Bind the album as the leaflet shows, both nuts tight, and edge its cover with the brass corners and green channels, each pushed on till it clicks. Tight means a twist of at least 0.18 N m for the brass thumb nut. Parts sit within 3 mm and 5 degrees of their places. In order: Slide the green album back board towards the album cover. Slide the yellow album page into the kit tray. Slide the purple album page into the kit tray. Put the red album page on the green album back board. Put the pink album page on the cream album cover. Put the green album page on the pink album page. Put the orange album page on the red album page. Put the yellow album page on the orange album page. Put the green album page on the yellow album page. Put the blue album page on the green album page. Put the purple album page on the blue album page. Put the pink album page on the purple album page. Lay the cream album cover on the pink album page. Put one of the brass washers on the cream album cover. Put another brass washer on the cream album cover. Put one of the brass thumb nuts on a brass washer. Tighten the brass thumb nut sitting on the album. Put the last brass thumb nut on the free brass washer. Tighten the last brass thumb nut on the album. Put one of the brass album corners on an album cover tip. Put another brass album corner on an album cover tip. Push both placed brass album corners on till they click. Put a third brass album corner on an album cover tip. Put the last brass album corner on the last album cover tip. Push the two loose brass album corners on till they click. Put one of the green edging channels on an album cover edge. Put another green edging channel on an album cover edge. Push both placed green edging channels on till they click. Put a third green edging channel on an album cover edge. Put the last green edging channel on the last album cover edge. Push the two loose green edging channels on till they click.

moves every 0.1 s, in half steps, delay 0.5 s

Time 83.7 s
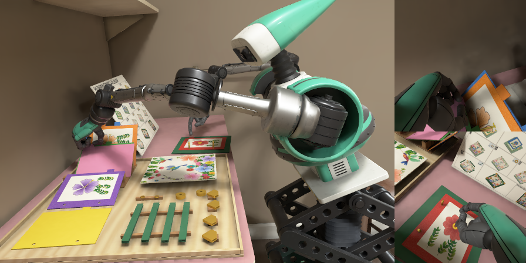C515 R504578561522595479403523502000t533578594i529610621m506540564r490538559l478537554e594527608 L407576516500590543600499504000t517465607i519446608m506457574r490460566l479460560e496525438

Lt500498498i500503498m500500498r500500498l500500498
Lm500500497r500500497
Lt500500498i500502498r500500498
Lt500506502i499493500m500500501
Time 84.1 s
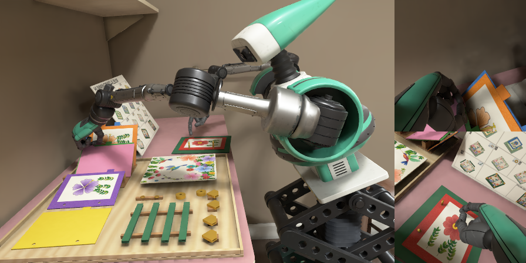C515 R504578561522595479403523502000t533578594i529610621m506540564r490538559l478537554e594527608 L407576516500590543600499504000t517462607i519449608m506457574r490460566l479460560e496525438

Lt500511501i498485500r500500502l500500501
Lt500513501i498483500m500500502
Lt500510501
Lt500505500
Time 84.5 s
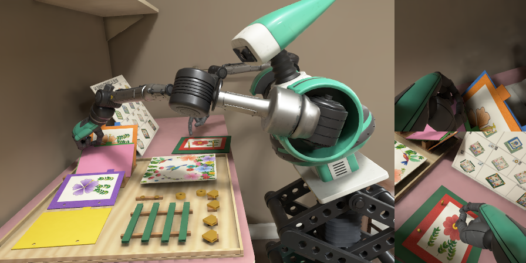C515 R504578561522595479403523502000t533578594i529610621m506540564r490538559l478537554e594527608 L407576516500590543600499504000t517461606i519449608m506457572r490460564l479460558e496525438

Lt500502499i500499500
hold
hold
hold
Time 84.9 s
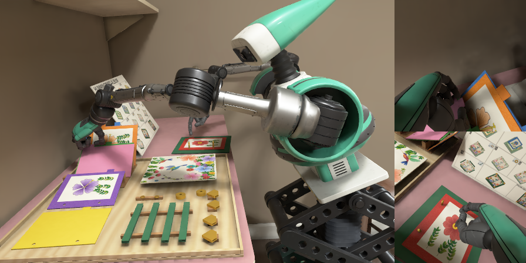C515 R504578561522595479403523502000t533578594i529610621m506540564r490538559l478537554e594527608 L407576516500590543600499504013t517473607i517432608m506457574r490460566l479460559e496525438

L500474485
L501450469e507468477
L502442453e510464461
L504454449
L503476465
L502494488
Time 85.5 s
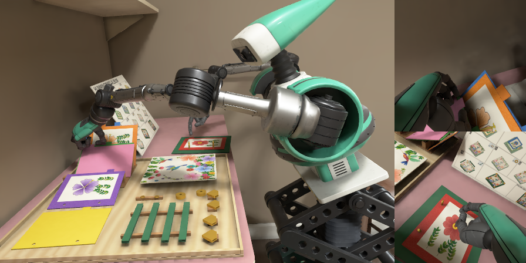C515 R504578561522595479403523502000t533578594i529610621m506540564r490538559l478537554e594527608 L407576516500590543600499504016t517475606i517431608m506457574r490460566l479460559e496524437

hold
hold
hold
hold
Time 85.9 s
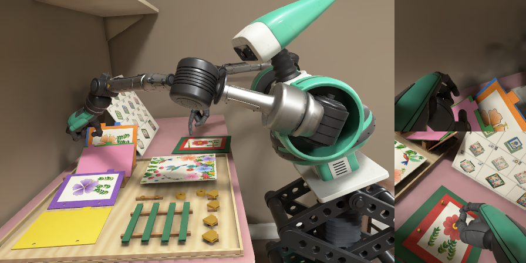C515 R504578561522595479403523502000t533578594i529610621m506540564r490538559l478537554e594526608 L407565506499590543600499504016t517475606i517431608m506457574r490460566l479460559e498519430

L498522527498500499500
L496544551
L498552552498500499500
L499542531
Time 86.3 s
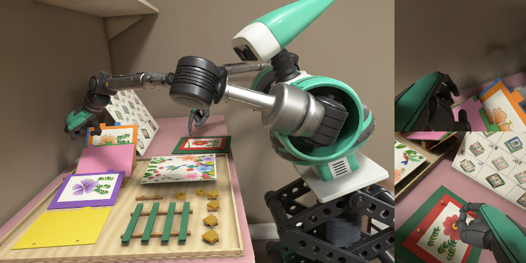C515 R504578561522595479403523502000t533578594i529610621m506540564r490538559l478537554e594526608 L407565506500590543600499504016t517475606i517431608m506457574r490460566l479460559e498519429

L500528515
L500518506
L501508504
hold
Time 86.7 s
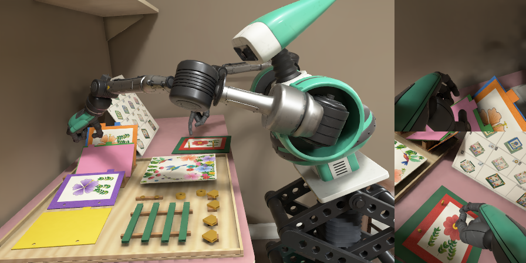C515 R504578561522595480403523502000t533578594i529610621m506540564r490538559l478537554e594527608 L407571513500591542600498503016t517475606i517431608m506457574r490460566l479460559e497523437

hold
hold
Lt500495500i500505500
hold
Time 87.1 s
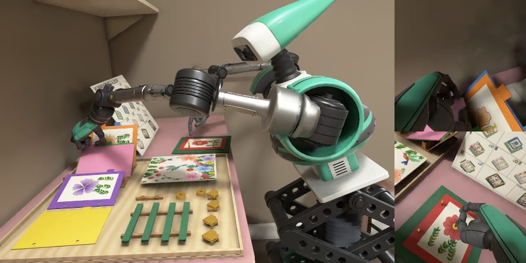C515 R504578561522595480403523502000t533578594i529610621m506540564r490538559l478537554e594526608 L407577516500591542600498504016t517475606i517431608m506457574r490460566l479460559e496526439

Li501505500
Li501505500
Li501505500
Lt500498500i500505500
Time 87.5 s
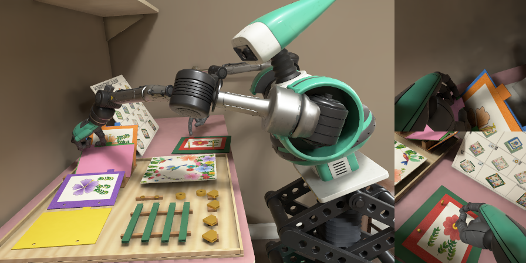C515 R504578561522595479403523502000t533578594i529610621m506540564r490538559l478537554e594526608 L407577516500591542600498504016t517475606i517431608m506457574r490460566l479460559e496526439

Lt501500500i500501500
Lt501492496i501508495m500500499r500500499l500500499
Lt502483491i503515490m500500497r500500497l500500497
Lt503477487i505521485
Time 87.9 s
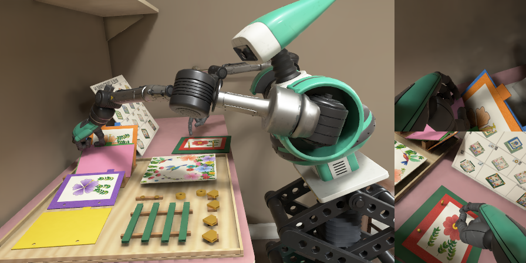C515 R504578561522595479403523502000t533578594i529610621m506540564r490538559l478537554e594526608 L407577516500591542600498504007t517470606i518438608m506457574r490460566l479460559e496526439

Lm500500497r500500497l501499497
Lt503476486i503523484m500500497r500500497l501499498
Lm500500497l501499498
Lm500500497r500500497l500500498
